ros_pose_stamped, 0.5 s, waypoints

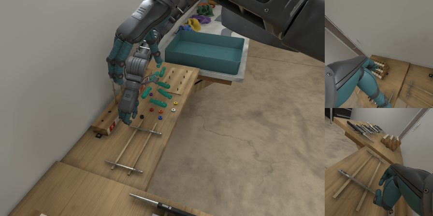R 441 -219 44, 1 -3 -100, 85 53 0, 5, tips 18 33 106, 18 61 108, 6 43 74, -10 40 66. L 515 -7 422, 0 0 -100, -100 0 0, 96, tips 15 12 123, 21 -106 124, 4 -106 125, -13 -107 122. Base. Camera 733 369 667, -46 -60 -65, -79 61 0
right_pose: {position: {x: 0.4406, y: -0.2194, z: 0.0445}, orientation: {x: 0.485, y: 0.874, z: -0.009, w: 0.012}}
right_gripper: {position: 0.0048}
right_thumb: {thumb_x: 0.0177, thumb_y: 0.0325, thumb_z: 0.1062}
right_index: {index_x: 0.0179, index_y: 0.0614, index_z: 0.1077}
right_middle: {middle_x: 0.0062, middle_y: 0.0433, middle_z: 0.0742}
right_ring: {ring_x: -0.0098, ring_y: 0.0400, ring_z: 0.0656}
left_pose: {position: {x: 0.5147, y: -0.0070, z: 0.4219}, orientation: {x: -0.707, y: 0.707, z: 0.000, w: 0.000}}
left_gripper: {position: 0.0960}
left_thumb: {thumb_x: 0.0151, thumb_y: 0.0120, thumb_z: 0.1231}
left_index: {index_x: 0.0211, index_y: -0.1057, index_z: 0.1242}
left_middle: {middle_x: 0.0040, middle_y: -0.1063, middle_z: 0.1253}
left_ring: {ring_x: -0.0125, ring_y: -0.1069, ring_z: 0.1216}
base: {forward: 0.0000, left: 0.0000, turn_left: 0.000}

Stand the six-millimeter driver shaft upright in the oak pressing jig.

right_pose: {position: {x: 0.4397, y: -0.2174, z: 0.0032}, orientation: {x: 0.481, y: 0.877, z: 0.003, w: -0.008}}
right_thumb: {thumb_x: 0.0180, thumb_y: 0.0323, thumb_z: 0.1061}
right_index: {index_x: 0.0185, index_y: 0.0619, index_z: 0.1072}
right_middle: {middle_x: 0.0061, middle_y: 0.0435, middle_z: 0.0745}
right_ring: {ring_x: -0.0099, ring_y: 0.0403, ring_z: 0.0653}
left_pose: {position: {x: 0.5145, y: -0.0068, z: 0.4218}, orientation: {x: -0.707, y: 0.707, z: 0.000, w: 0.000}}
base: {forward: 0.0000, left: -0.0001, turn_left: 0.000}
